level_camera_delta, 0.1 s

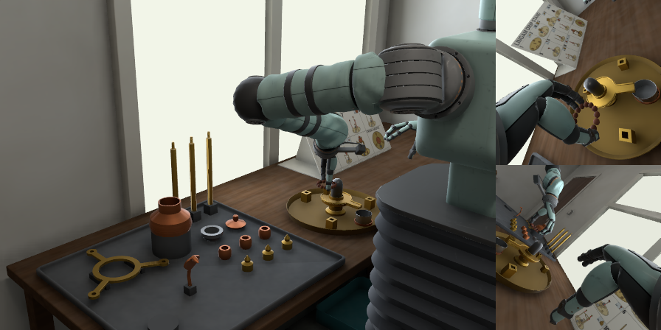R 449 548 1573, -62 78 -12, -77 -63 -14, 81, tips 13 -10 103, 20 89 104, 5 90 105. L 208 570 1359, 0 100 -1, -4 -1 -100, 46, tips 14 -8 104, 20 -67 105, 5 -67 105. Base. Camera 698, 0 36 93, 100 0 0

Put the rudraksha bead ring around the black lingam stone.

R500500500500500500500t500500500 L519498536501503499485t499489499i500506499m500506499 B500500500
